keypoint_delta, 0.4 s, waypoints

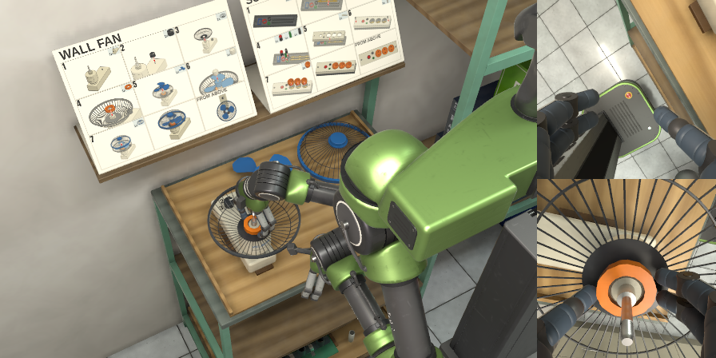R -55 1338 971, 0 100 -1, 71 -1 -70, 54, tips 0 -36 145, 12 35 147, -12 35 146. L 86 1357 805, -20 98 -7, 17 10 98, 51, tips 0 35 145, 12 -34 147, -12 -34 147. Base. Camera 2354, -1 77 64, 100 1 0

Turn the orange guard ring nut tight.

R500500500495500480503501525t500505500i500497500m500497500 L500501500499499495501499504t500500501i500500500m500500500 B500501500
